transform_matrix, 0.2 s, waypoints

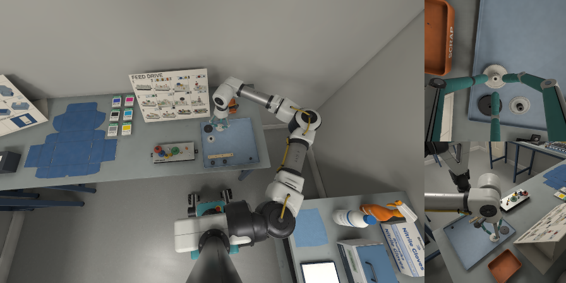R 569 -117 850, 0 0 -100, -93 36 0, 30, tips 0 -21 200, 18 10 199, -19 11 199. Base. Camera 107 -14 1790, 36 -4 -93, -12 -99 0
matrix: -0.364 -0.932 0.002 0.569 -0.932 0.364 0.005 -0.117 -0.005 0.000 -1.000 0.850; gripper: 0.030; thumb: 0.000 -0.021 0.200; index: 0.018 0.010 0.199; middle: -0.019 0.011 0.199
base: 0.000 0.000 0.000

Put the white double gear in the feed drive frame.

matrix: -0.364 -0.931 0.005 0.569 -0.931 0.364 0.004 -0.117 -0.006 -0.003 -1.000 0.847; thumb: 0.000 -0.022 0.200; index: 0.017 0.011 0.199
